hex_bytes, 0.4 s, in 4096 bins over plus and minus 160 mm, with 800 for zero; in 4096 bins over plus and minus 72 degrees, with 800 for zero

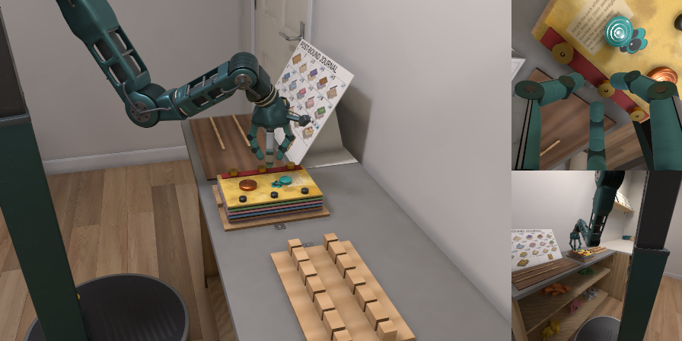R 35 532 1012, 0 100 0, -89 0 -46, 36, tips 0 -26 153, 23 13 152, -22 13 152. Base. Camera 630, 0 49 87, 100 0 0

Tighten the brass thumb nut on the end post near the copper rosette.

6CEB9B8AD80880657DC2E800800800800800800800800800800800800
